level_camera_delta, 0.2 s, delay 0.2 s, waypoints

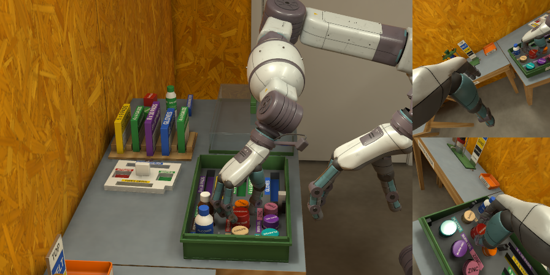R 64 842 1322, 2 100 1, -91 3 -42, 34, tips 21 30 153, 30 83 155, 6 85 155. L 257 641 1019, 0 100 0, 100 0 5, 119, tips 21 14 152, 30 -130 154, 6 -130 154. Base. Camera 913, -1 44 90, 100 2 0

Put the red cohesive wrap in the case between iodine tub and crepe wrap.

R500509500498500500486t500503500i500498500m500499500 L499500501 B500500500
